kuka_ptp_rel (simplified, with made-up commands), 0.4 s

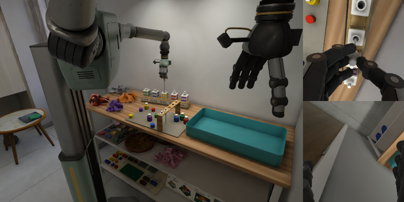R joints -27 141 26 98 -70 41 40, 516 -383 511, 0 0 -100, 0 100 0, 126, tips 0 -75 145, 23 74 147, 0 74 147, -23 74 147. L joints 87 86 -99 70 -80 6 -39, 376 678 244, -3 -5 -100, 41 91 -6, 8, tips 0 13 145, 23 -5 146, 0 -13 148, -23 -6 146. Torso joints 926. Base. Camera 289 -753 670, -2 91 -41, 100 0 -5

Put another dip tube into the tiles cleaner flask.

R: PTP_REL {A1 -0.07, A2 0.06, A3 0.02, A4 -0.07, A5 0.02, A6 0.03, A7 0.01}
L: PTP_REL {A1 -5.14, A2 -1.94, A3 -1.99, A4 -1.90, A5 6.68, A6 2.40, A7 0.60}
L: GRIP(0.0)
